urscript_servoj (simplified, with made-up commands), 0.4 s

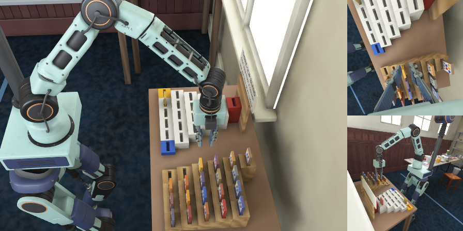R joints -16 35 -28 98 21 52 -111, 541 -46 169, 1 1 -100, 100 0 1, 26. Torso joints 388. Base. Camera 383 -730 1153, 4 63 -78, 100 -7 0
servoj([-0.2706, 0.6178, -0.4915, 1.7043, 0.3641, 0.9059, -1.9375])
rq_move(207)
set_torso([0.388])
set_base([0.000, 0.000, 0.0000])

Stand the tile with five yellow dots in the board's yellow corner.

servoj([-0.1864, 0.6502, -0.4936, 1.7586, 0.4011, 0.8317, -2.0625])
